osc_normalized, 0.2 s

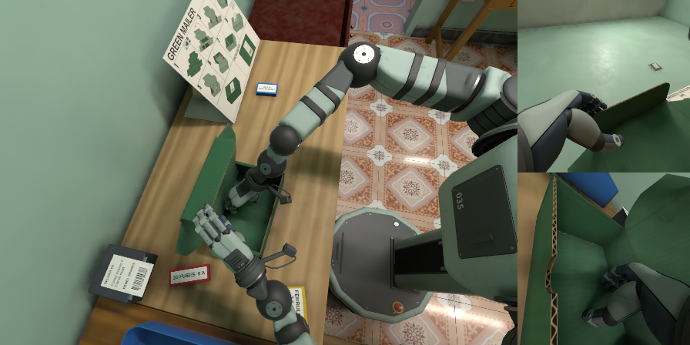R 588 -2 814, 1 1 -100, 81 58 1, 50, tips 13 6 104, 17 69 105, 3 69 105, -11 71 103. L 606 81 1018, 68 -68 -28, -35 4 -93, 51, tips 12 -9 105, 18 -74 105, 4 -71 104, -9 -74 99. Base. Camera 460 173 1510, 14 -38 -92, -98 -20 -7

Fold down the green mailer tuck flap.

[0.000, 0.000, 0.000, 0.000, 0.000, 0.000, -0.19, 0.000, 0.000, 0.000, 0.000, 0.000, 0.000, 0.000, 0.000, 0.000, 0.000, 0.000, 0.000, -0.101, 0.082, 0.084, -0.001, 0.189, -0.050, -0.68, 0.000, 0.039, 0.001, -0.001, -0.035, 0.005, 0.001, -0.040, 0.006, -0.004, -0.021, 0.017, 0.000, 0.000, 0.000]
